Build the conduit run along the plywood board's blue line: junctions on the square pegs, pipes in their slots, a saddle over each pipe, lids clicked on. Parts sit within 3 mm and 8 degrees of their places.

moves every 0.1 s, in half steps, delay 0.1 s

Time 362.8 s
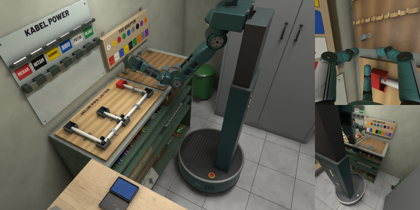C543 R435717577475582551527557422044t500470652i526515652m474515652e513709531

R480512562504540493500
R486518547505524495500
R492520531501510498500
R496512516
hold
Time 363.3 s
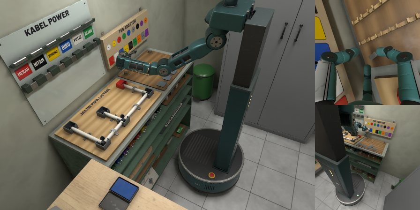C543 R430721592497582557505557418044t500470652i526515652m474515652e498692537

R499502498
hold
R496504501502500499500
R489514505
R483526507
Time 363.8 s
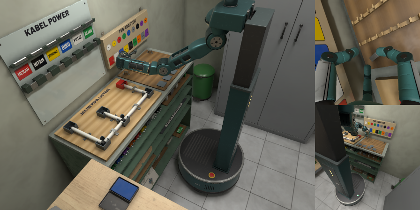C543 R430721592497582557505557418044t500470652i526515652m474515652e498691537

R485540506
R489546505
R496540501
R500526500
hold
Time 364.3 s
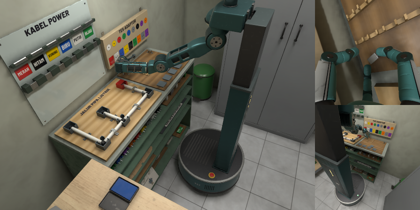C543 R427731594497582558505558418044t500470652i526515652m474515652e494686538

R500502500
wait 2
Ri496498501m504498501
Ri494496499m507496499
Ri493496499m507496499
Ri492496498m508496498
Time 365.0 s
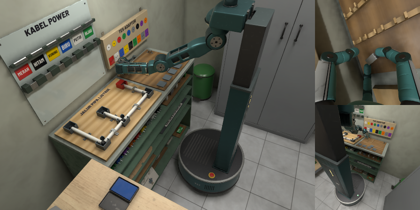C543 R427732594497582557505558418039t500470652i523513652m477513652e494685538

Ri493496498m508496498
Ri492496497m508496497
hold
hold
hold
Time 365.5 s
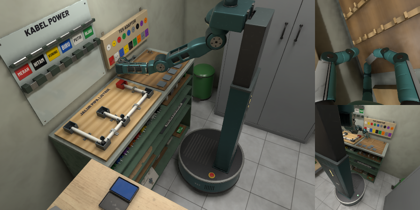C543 R427732594497582557505558418034t500470652i520512652m480511652e494685538

R499482498
R500462492500498500500
R498444469498494501500
R497440445498488499500
R496446418495478497500
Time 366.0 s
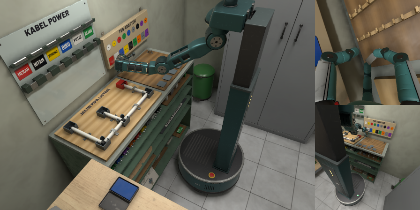C543 R426724589495582557507557418034t500470652i520512652m480511652e496688537

R495462402493470496500
R495474391493466498500
R494482390493466498500
R494490390493466498500
R492494390496464499500
